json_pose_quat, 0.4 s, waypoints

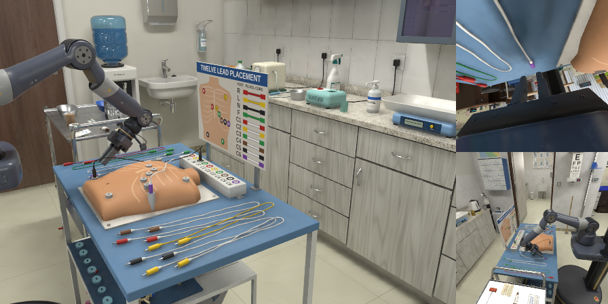R 459 121 58, -74 -2 -67, 3 -100 0, 21. Base. Camera 103 -1300 563, 51 79 -32, 84 -55 -1
{"arm": {"position": [0.459, 0.121, 0.058], "rotation": [0.006, 0.914, 0.013, -0.406], "gripper": 0.021}, "base": [0.000, 0.000, 0.000]}

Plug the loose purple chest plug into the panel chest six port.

{"arm": {"position": [0.424, 0.115, 0.024], "rotation": [-0.001, 0.899, 0.006, -0.439]}}
